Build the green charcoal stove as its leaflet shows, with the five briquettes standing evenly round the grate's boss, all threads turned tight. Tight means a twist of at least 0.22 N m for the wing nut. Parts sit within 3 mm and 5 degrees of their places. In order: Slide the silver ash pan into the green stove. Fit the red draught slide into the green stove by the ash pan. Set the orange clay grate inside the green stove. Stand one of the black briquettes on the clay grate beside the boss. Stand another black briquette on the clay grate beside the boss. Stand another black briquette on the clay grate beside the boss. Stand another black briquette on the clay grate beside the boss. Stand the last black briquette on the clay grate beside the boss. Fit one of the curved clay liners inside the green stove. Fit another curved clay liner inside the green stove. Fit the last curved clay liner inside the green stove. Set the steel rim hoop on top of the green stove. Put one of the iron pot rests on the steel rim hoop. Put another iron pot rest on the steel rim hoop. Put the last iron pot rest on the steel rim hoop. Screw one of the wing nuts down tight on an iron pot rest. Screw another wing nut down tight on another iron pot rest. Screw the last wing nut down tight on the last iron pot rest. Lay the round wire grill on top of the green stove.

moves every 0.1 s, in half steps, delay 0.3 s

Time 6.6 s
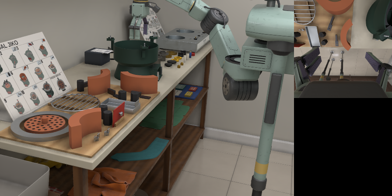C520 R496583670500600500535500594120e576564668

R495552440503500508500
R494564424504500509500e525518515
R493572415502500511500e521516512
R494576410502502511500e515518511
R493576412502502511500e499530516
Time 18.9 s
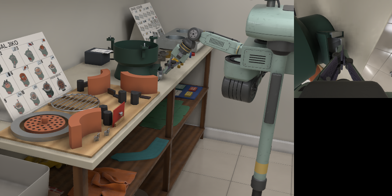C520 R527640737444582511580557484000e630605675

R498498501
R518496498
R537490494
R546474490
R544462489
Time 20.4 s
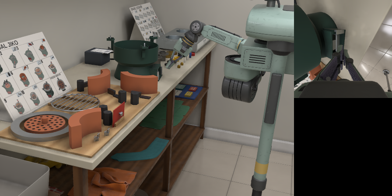C520 R536632735447585502585553497006e631601674

R514476447512440482540e486468500
R483484412514456488540e515478490
R464490394514472493540e527486486
R453490389513482498540e527490486
R450492389513486501540e521490488
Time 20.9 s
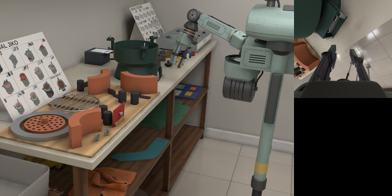C520 R543625726469594483579535551049e624594675

R449494387513488501540e510484490
R449494387511488502536e501482494
R449494387511486502500e492480498
R450492389509488503500e484478501
R450494384509488503500e475474503
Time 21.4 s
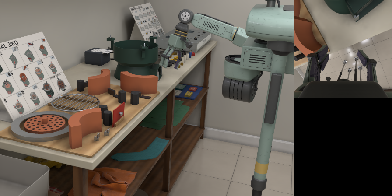C520 R529623693473596493569524568098e629589672

R449494387512488504500e466472504
R449496387512486504500e457468505
R449498387511486505500e446466506
R449500387511488505500e429488517
R449500387511488505500e411502522
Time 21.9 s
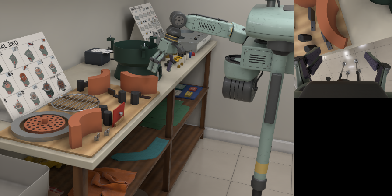C520 R517622665472596500561518577116e621581673

R450498389509488506500e399504519
R449498387509488506500e382508515
R451500390511490505500e374502504
R451500390511490505500e368498491
R450498389510488508500e362502478
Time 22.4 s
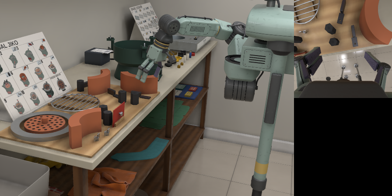C520 R502621631467594508550510586116e595579677

R449498387510488508500e363496466
R451500393509490506500e370494451
R451500393509490506500e374496441
R455500400509490506500
R468498425507492507500
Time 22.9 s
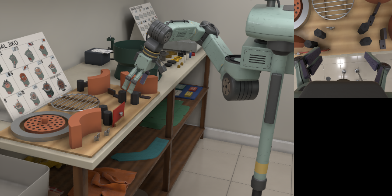C520 R489621604462591514542504591116e558578669

R479498451503494505500
R490500478
hold
hold
hold
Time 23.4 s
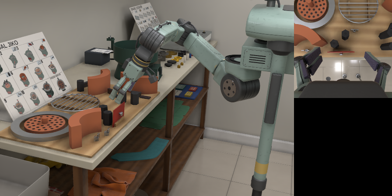C520 R480621583457589517536500593116e540574656

R500518500
R500536500
R500542500
R500540500
R500536500e498508504
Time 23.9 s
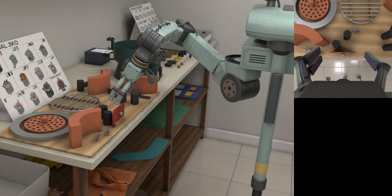C520 R480623583457589516535500594116e539576657

R500530500
R501518502
hold
hold
hold
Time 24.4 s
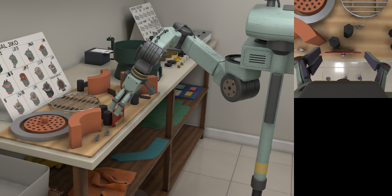C520 R480633583456589516535500594116e538579658

R500500500500500500470
hold
hold
hold
hold
hold
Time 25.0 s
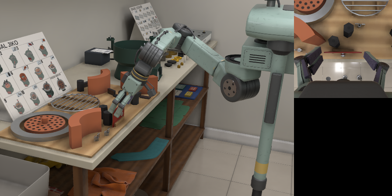C520 R480633583456589516535500594107e538579658

hold
hold
R500488500
R500464500
R510438510
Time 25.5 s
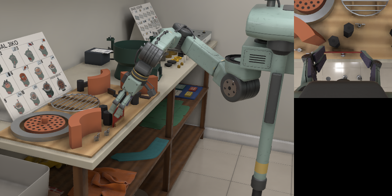C520 R480633583456589516535500594097e538579658

R522418529
R541428552500498500500e565486538
R558460577500496500500e588510558
R569486593e604534570
R569498598502498499500e607546565
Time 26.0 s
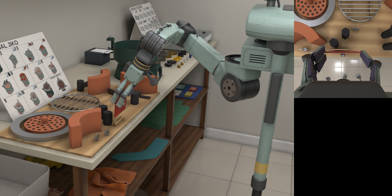C520 R483619587456589516535501594097e547575662

R566502600501498497500e614554557
R566502603501498497500e634546547
R564500607501498497500e649538534
R560500605501498497500e638550522
R556502607501496497500e619568511
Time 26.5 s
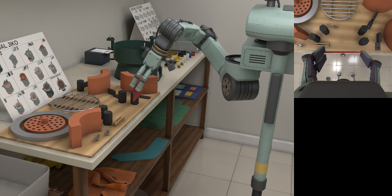C520 R501616613456589514532501595097e578588679

R552502608e617556497
R550502611502498499500e622538484
R544500610502498499500e601540481
R543500616502498499500e577550481
R539500614501498497500e556544483
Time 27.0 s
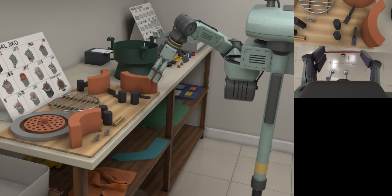C520 R517616642457589512529501596097e613602680

R535500614501498497500e551528482
R531500617502498499500e550500478
R528500619502498499500
R525500618502498499500e517506493
R520502617500498500500e503504501
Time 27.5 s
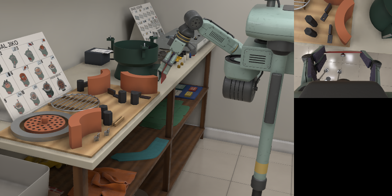C520 R527616673457590511525501597097e630610675

R518500618502498499500e492500506
R514500619502498499500
R509500620502498499500
R503502617502498499500
R495502610
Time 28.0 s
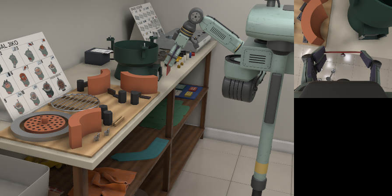C520 R534616706458590509522501597097e629612675

R481506593504498499500e452474516
R460512559e456476513
R451512531
R454510514
R468510507
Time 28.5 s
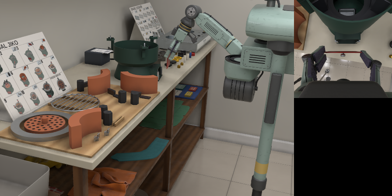C520 R531619735458591508519501598097e617607680

R484502501
hold
hold
hold
hold
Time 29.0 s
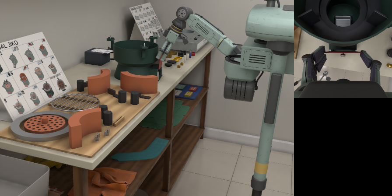C520 R524620737458591509520500598097e611607681

hold
R499500498
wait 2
R500498500
hold
R500500500
R497506502499500498500
R495514503
R494518502
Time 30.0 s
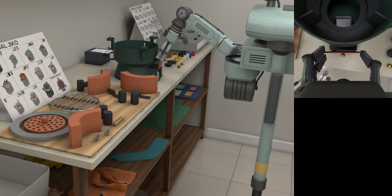C520 R524620737458591509520500598097e611607681

R498520501
R500524500
R502528499
R500532500e511516498
R500534500e512514497
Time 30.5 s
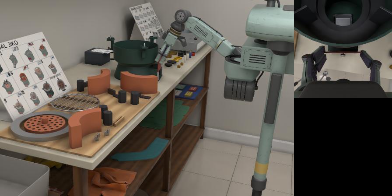C520 R523626738459591508520500598097e611610681

R500528500
R500520500
R500510500
hold
hold
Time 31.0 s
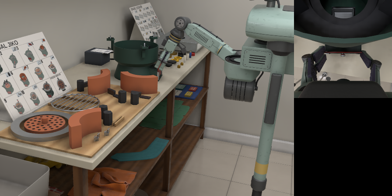C520 R523634738459591508520500598097e613614681

R500502500500500500513
hold
hold
hold
hold
hold
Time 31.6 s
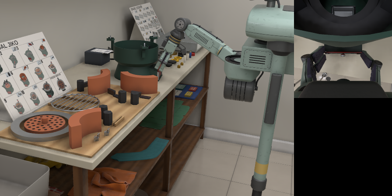C520 R523634738459591508520500598105e613614681

R504488499
R513470498
R519444496499500498500
R521418495498500497500
R518398495499500496500e486430500
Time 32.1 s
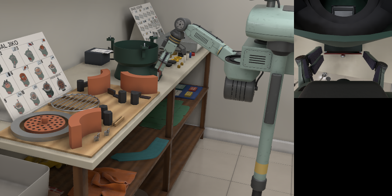C520 R524632737459591508520500598110e613613681

R517394496500500493500e479420497
R515394497500500493500e472420495
R512398497498500494500e466424492
R511416498498502494500e469438490
R506442498e475456493
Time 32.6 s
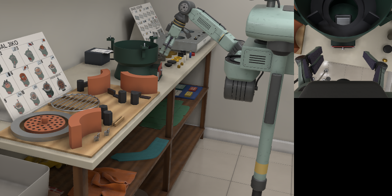C520 R529608736463593508520500598110e609595680

R506468501501500497500e487474495
R503490501
R500498500
hold
hold
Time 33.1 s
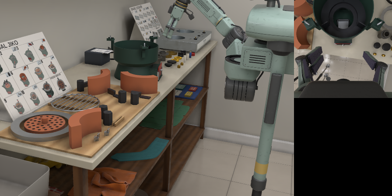C520 R531591736466594507520500598110e604585678

B502501497
B507504489
B515507476
B524510463
B531513453
B538515443
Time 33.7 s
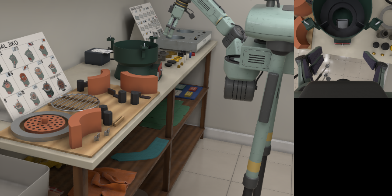C520 R533590738466594508522500597110e604585679

B542516436
B545517431
B547518428
B547518428
B547518427
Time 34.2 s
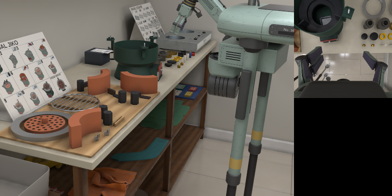C520 R548591758469594515542500591110e606585687

B543517433
B539516440
B534514448
B528511456
B522509466
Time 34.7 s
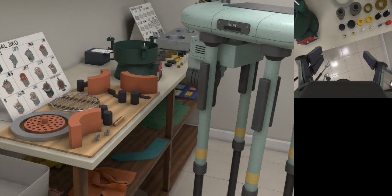C520 R574591779474594522564500576110e611585694

B513506479
B505502491
hold
hold
hold
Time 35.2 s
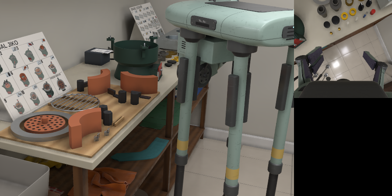C520 R588591786477594525574500567110e613585697

hold
hold
hold
R484502480500498500460e516494481
R466508458499498498460e531498467
R446510432498496497460e537498458
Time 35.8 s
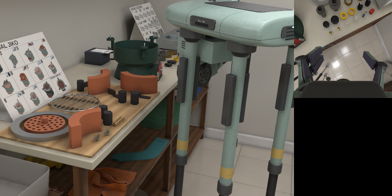C520 R589591786477594526574500567110e613585697

R431514417496494498460e538490450
R422516408496494498460e533492453
R423516405494494499463e527502465
R422516403494492499500e519504475
R423516405494492499500e514502481
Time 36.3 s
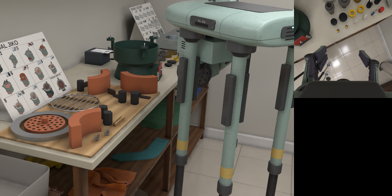C520 R576593770479595524572499570083e623583685

R421516406494494499500e508498487
R419516403496494498500e502492492
R422516403495494496500e498488497
R422516403493492497500e491482501
R421516406494492499500e487480506
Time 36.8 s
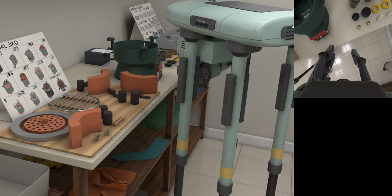C520 R552598742480596520567499574050e626583680

R421516406496494498500e481482515
R419516403496494498500e473484528
R419516403496492498500e465476531
R421516402493492497500e457472539
R421516402493494497500e444478553
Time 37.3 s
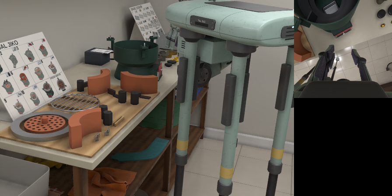C520 R533603719482597516564499577050e622577682

R420516405496494498500e431482562
R421516406496494498500e413490574
R421516402496492498500e391496585
R419516403496492498500e373496580
R421516406496494498500e356500572
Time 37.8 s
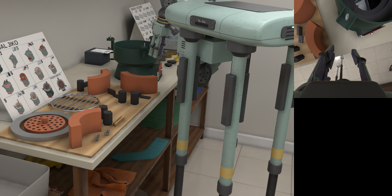C520 R512607693485598513559499581050e605571697

R422516403496494498500e340502561
R421516406496494498500e330510546
R421516406496494498500e325514528
R422516403496494498500e333504503
R423516405496494498500e342506485
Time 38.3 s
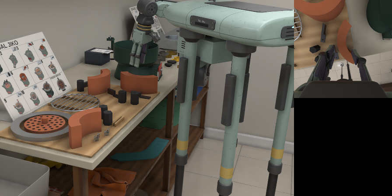C520 R490612666488599509554499584050e564570714

R423514405496492498500e347512471
R420516405496492498500e351520459
R420516405496494498500e369506444
R420516405497494499500e378512436
R421516406497494499500e385524431
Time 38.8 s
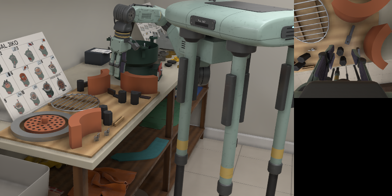C520 R469616640491599506549499587050e520572709

R421516406496494498500e396520423
R420516405496494498500e411510416
R423516405497494499500e422508411
R420516405497494499500e427510404
R419516407497494499500e436514403
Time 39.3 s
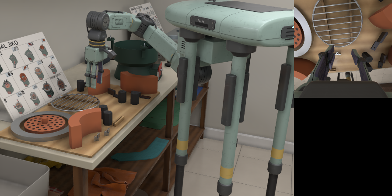C520 R448620614495600504544499590050e490576688

R421516406496494498500e443516399
R421516406496492498500e448520392
R423516409497492499500e456522390
R427516414497494499500e466524390
R444512436e479516413
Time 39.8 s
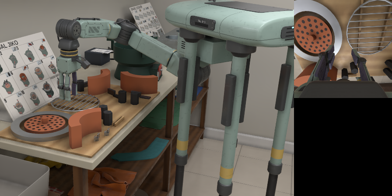C520 R425625586499600501538499592050e473580660

R462508458498498501500
R480504482
hold
hold
hold
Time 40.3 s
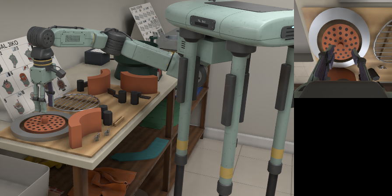C520 R412628570501600500535499594050e468584639

R499516498
R499534498
R497542499
R498538501
R500534500
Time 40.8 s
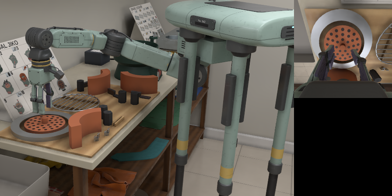C520 R412631570500600500535500594050e467586640

R500528500
R500518500e499502503
hold
hold
hold
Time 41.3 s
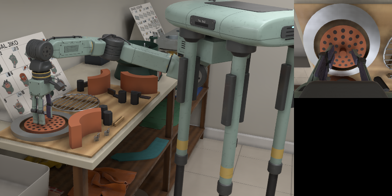C520 R412640570500600500535500594050e466590641

hold
hold
R502500499
hold
R502500499
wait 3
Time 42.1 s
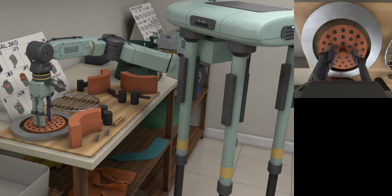C520 R412640570500600500535500594050e466589641

R500500500500500500460
R500500500500500500460
R500500500500500500460
hold
hold
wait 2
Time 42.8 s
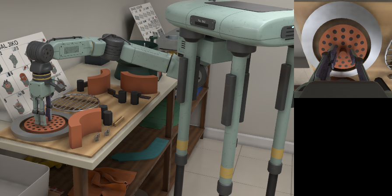C520 R412640570500600500535500594031e466589641

hold
hold
hold
R501486502
R502462506
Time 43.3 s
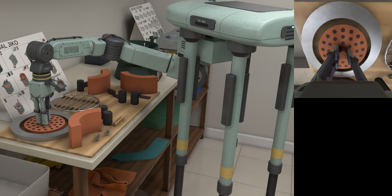C520 R412640570500600500535500594021e466589641

R513442530
R532440568501498502500e521464573
R543450599500496500500e530466603
R550454611e538474612
R550460609501498497500e545478605
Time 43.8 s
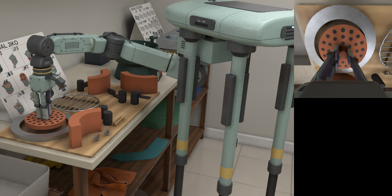C520 R415631577499600500535500594021e468584649

R550460609502496499500e551480599
R550460611e558482596
R551460613501498497500e563486592
R551458613501496497500e565490584
R550458611e571490580
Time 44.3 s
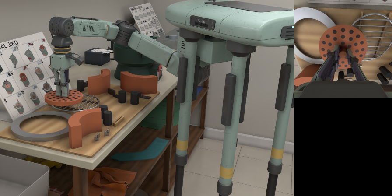C520 R427621604499600500532500595021e481578678

R550462609502498499500e574494573
R550460609502498499500e575498567
R550460611502496499500e577502563
R550460611e577504556
R549460610499498498500e589486545
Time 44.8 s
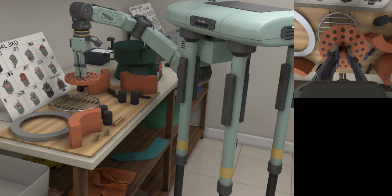C520 R442610637499600500530500596021e501577700

R549460610499498498500e598476537
R550460609502496499500e588488532
R551460610e591480523
R549462610502498499500e588480515
R549460610500498500500e575494514
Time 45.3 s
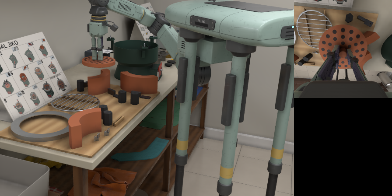C520 R454600664499600500527500596021e525575712

R549462610500496500500e569492509
R550466611e575478500
R551470613502498499500e572474492
R551480613502498499500e564480490
R551488613502498499500e556486490
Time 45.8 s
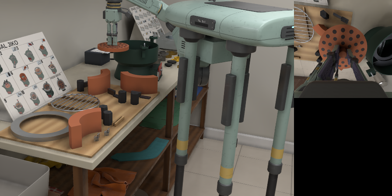C520 R467591695500600499524501597021e547571715

R552490615501498502500e548488492
R550490611501496502500e536490492
R549492610e526490492
R541492595502498499500e514490493
R529494567e505490494
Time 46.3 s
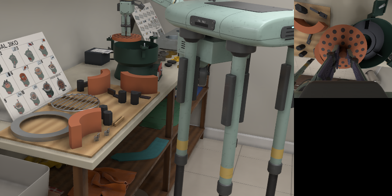C520 R483586728499600499521501598021e561568713

R516496538
hold
hold
R499496498
hold
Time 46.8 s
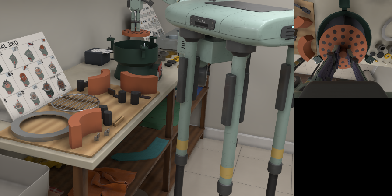C520 R490586745500600500520500598021e563566712

R500510500
R500534500
R500562500e523530513
R500588500e530540516
R500596500e530546516
